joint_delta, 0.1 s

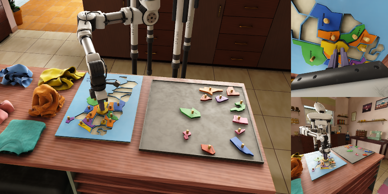R joints 44 95 -100 90 -85 80 -91, 797 7 822, 0 0 -100, 68 73 0, 9. Torso joints 603. Base. Camera 1524 566 1631, -70 -32 -64, -41 91 1

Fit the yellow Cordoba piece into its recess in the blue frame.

R500499499500498498501491 B500500500
